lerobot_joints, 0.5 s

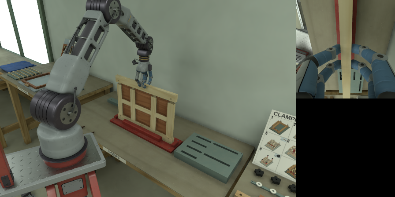R joints 55 39 88 1 53 10, 513 -511 345, 1 1 -100, 42 -91 -1, 13, tips 19 -13 146, 18 16 147, -18 15 146, -18 -14 146. Torso joints 587. Base. Camera -582 21 872, 79 -41 -45, -45 -89 1
{"j1.pos": 55.4, "j2.pos": 39.3, "j3.pos": 87.6, "j4.pos": 0.8, "j5.pos": 53.3, "j6.pos": 9.5, "grip.pos": 11, "thumb_x.pos": 18.6, "thumb_y.pos": -13.4, "thumb_z.pos": 146.4, "index_x.pos": 18.4, "index_y.pos": 15.9, "index_z.pos": 146.6, "middle_x.pos": -18.4, "middle_y.pos": 15.5, "middle_z.pos": 146.1, "ring_x.pos": -18.4, "ring_y.pos": -13.9, "ring_z.pos": 146.2, "t1.pos": 586.5, "forward.pos": 0.0, "left.pos": 0.0, "turn_left.pos": 0.0}

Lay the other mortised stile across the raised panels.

{"j1.pos": 55.4, "j2.pos": 40.4, "j3.pos": 88.2, "j4.pos": 0.8, "j5.pos": 51.6, "j6.pos": 9.5, "grip.pos": 0, "thumb_x.pos": 18.5, "thumb_y.pos": 13.7, "thumb_z.pos": 131.6, "index_x.pos": 18.4, "index_y.pos": -22.5, "index_z.pos": 123.8, "middle_x.pos": -18.4, "middle_y.pos": -20.8, "middle_z.pos": 124.5, "ring_x.pos": -18.4, "ring_y.pos": 21.3, "ring_z.pos": 124.8, "t1.pos": 586.6, "forward.pos": 0.1, "left.pos": 0.1, "turn_left.pos": 0.0}
